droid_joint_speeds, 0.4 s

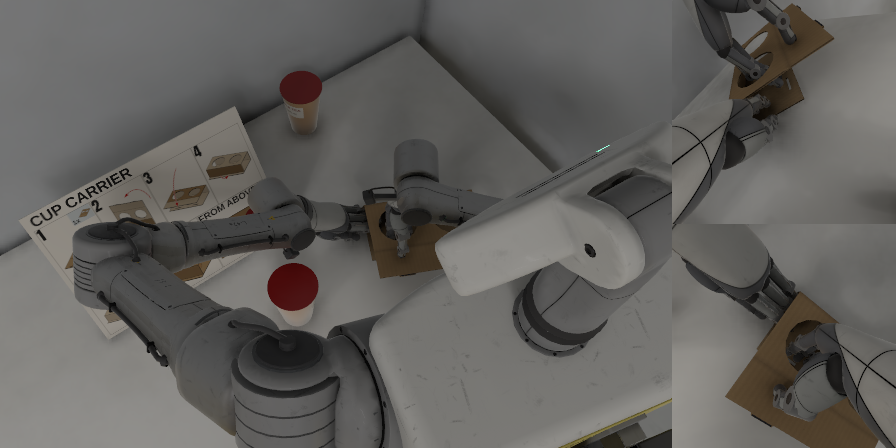R joints 21 22 -51 114 34 -108 77, 401 -65 67, -63 13 -76, 75 -16 -65, 54, tips 18 47 129, 25 117 133, 6 118 134, -12 118 130. L joints 55 38 -97 97 67 -26 -18, 503 51 -6, 1 4 -100, 2 100 4, 40, tips 30 -104 101, 29 -155 104, 4 -166 110, -16 -156 106. Torso joints 923. Base. Camera -51 238 1162, 45 -16 -88, -36 -93 -1

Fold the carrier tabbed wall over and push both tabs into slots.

[0.02, 0.01, 0.00, -0.03, 0.08, 0.01, 0.01, 0.21, -0.008, -0.047, 0.006, 0.000, 0.000, 0.000, 0.000, 0.000, 0.000, 0.000, 0.000, 0.000, 0.00, 0.00, 0.00, 0.00, 0.00, 0.00, 0.00, 0.76, 0.000, 0.000, 0.000, 0.000, 0.000, 0.000, 0.000, 0.000, 0.000, -0.004, -0.002, -0.001, 0.000, 0.000, 0.000, 0.000]
